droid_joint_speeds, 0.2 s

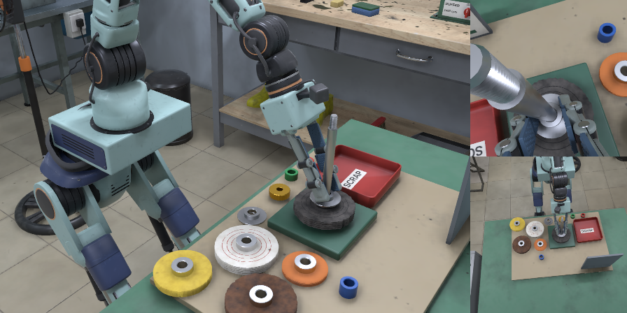R joints 9 14 11 118 -10 19 10, 575 4 100, 51 0 -86, -1 -100 0, 29. Torso joints 289. Base. Camera 922 -691 630, -53 67 -53, 78 62 0

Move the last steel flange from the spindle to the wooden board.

[0.06, -0.11, 0.07, -0.08, 0.09, 0.19, -0.09, 1.00, 0.000, 0.000, 0.000, 0.00]
